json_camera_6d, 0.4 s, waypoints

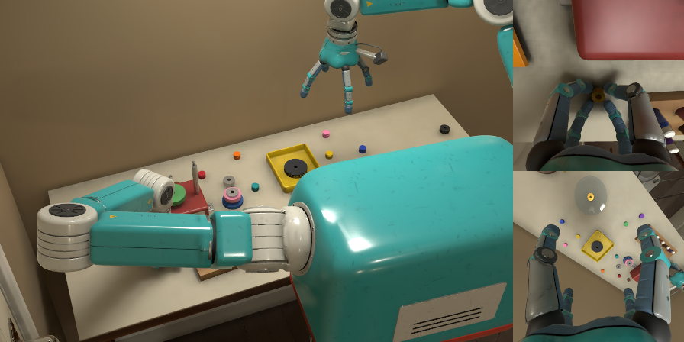R 171 -179 1477, 0 70 71, -97 19 -18, 126, tips 0 -73 123, 72 0 123, 0 72 123, -72 0 123. L -204 187 1527, 1 71 71, 42 -65 64, 27, tips 0 20 123, 20 0 123, 0 -20 123, -20 0 123. Base. Camera 1230, 0 -70 -71
{"right": {"position": [0.171, -0.179, 1.477], "rotation": [0.258, 0.685, -0.681, -0.966, 0.186, -0.180], "gripper": 0.126, "thumb": [0.000, -0.073, 0.123], "index": [0.072, 0.000, 0.123], "middle": [0.000, 0.072, 0.123], "ring": [-0.072, 0.000, 0.123]}, "left": {"position": [-0.204, 0.187, 1.527], "rotation": [-0.907, -0.291, 0.305, 0.422, -0.647, 0.636], "gripper": 0.027, "thumb": [0.000, 0.020, 0.123], "index": [0.020, 0.000, 0.123], "middle": [0.000, -0.020, 0.123], "ring": [-0.020, 0.000, 0.123]}, "base": [0.000, 0.000, 0.000]}

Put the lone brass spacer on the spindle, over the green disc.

{"right": {"position": [0.171, -0.179, 1.478], "rotation": [0.258, 0.685, -0.681, -0.966, 0.186, -0.179], "gripper": 0.126, "thumb": [0.000, -0.073, 0.123], "index": [0.072, 0.000, 0.123], "middle": [0.000, 0.072, 0.123], "ring": [-0.072, 0.000, 0.123]}, "left": {"position": [-0.205, 0.188, 1.529], "rotation": [-0.907, -0.291, 0.305, 0.421, -0.647, 0.636], "gripper": 0.017, "thumb": [0.000, 0.016, 0.123], "index": [0.017, 0.000, 0.123], "middle": [0.000, -0.017, 0.123], "ring": [-0.017, 0.000, 0.123]}, "base": [0.000, 0.000, 0.000]}
